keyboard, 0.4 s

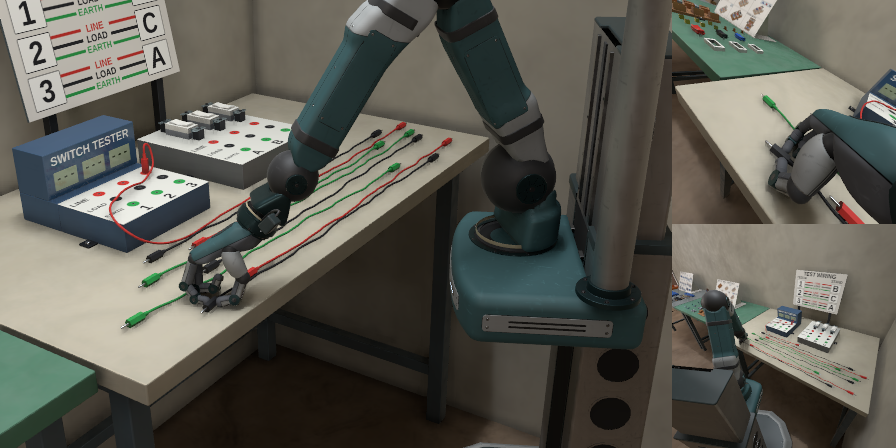R -190 672 1127, -5 95 -32, -98 2 22, 2, tips 18 33 105, 19 58 106, 7 43 72. Base. Camera 667, 0 43 90, 100 1 0

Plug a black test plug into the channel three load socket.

> a2 r24 w7 i1 q1 j1 x2 thumb 1 6 -3 index 1 -6 -3 middle 0 0 -3
